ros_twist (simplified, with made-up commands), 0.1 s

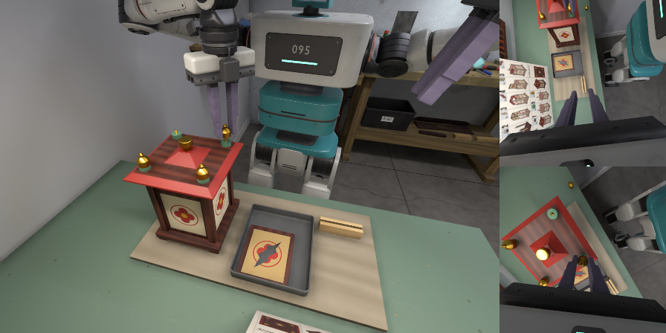R 422 -101 285, 0 0 -100, -81 58 0, 25. L 374 258 410, 3 -31 -95, -99 -11 0, 28. Base. Camera 840 122 552, -73 -28 -62, -37 93 1

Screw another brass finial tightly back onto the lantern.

right_twist: {linear: {x: 0.001, y: 0.000, z: -0.041}, angular: {x: 0.00, y: 0.00, z: 0.00}}
right_gripper: {position: 0.019}
left_twist: {linear: {x: 0.000, y: 0.000, z: 0.000}, angular: {x: 0.00, y: 0.00, z: 0.00}}
left_gripper: {position: 0.028}
cmd_vel: {linear: {x: 0.000, y: 0.000}, angular: {z: 0.00}}
